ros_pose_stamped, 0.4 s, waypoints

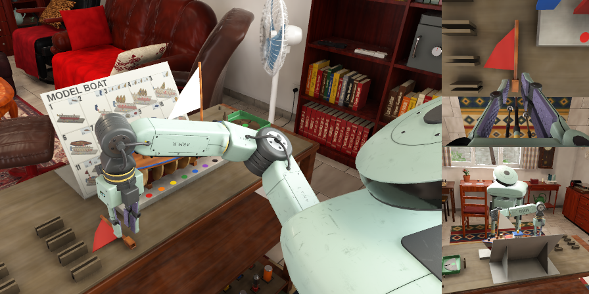R 565 359 62, 6 3 -100, 41 -91 0, 24. Base. Camera -100 396 653, 80 -33 -51, -37 -93 2
pose: {position: {x: 0.5647, y: 0.3593, z: 0.0624}, orientation: {x: -0.978, y: -0.207, z: -0.033, w: 0.009}}
gripper: {position: 0.0235}
base: {forward: 0.0000, left: 0.0000, turn_left: 0.000}

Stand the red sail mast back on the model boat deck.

pose: {position: {x: 0.5652, y: 0.3593, z: 0.0306}, orientation: {x: -0.980, y: -0.196, z: 0.028, w: -0.002}}
base: {forward: 0.0000, left: -0.0002, turn_left: 0.000}
